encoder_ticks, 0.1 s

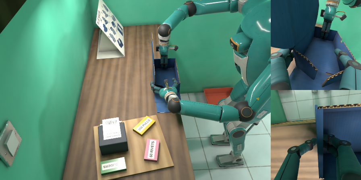R joints 86 41 -65 82 78 -90 -30, 538 -111 31, 0 -2 -100, 4 100 -2, 6, tips 0 -4 143, 12 19 145, -12 19 145. L joints 48 37 -21 70 119 -67 14, 563 95 60, 12 -97 -22, -98 -15 11, 103, tips 0 61 146, 12 -60 147, -12 -59 147. Torso joints 452. Base. Camera 694 1060 907, 2 -73 -68, -100 3 -6
3021,2515,1307,2980,2938,1022,1705,6,0,-4,143,12,19,145,-12,19,145,2598,2468,1814,2841,3402,1285,2207,103,0,61,146,12,-60,147,-12,-59,147,452,0,0,2048

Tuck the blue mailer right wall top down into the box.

3024,2511,1307,2978,2938,1021,1705,10,0,-6,142,12,23,145,-12,23,145,2591,2460,1820,2833,3402,1286,2179,100,0,59,146,12,-60,147,-12,-58,147,452,0,0,2048
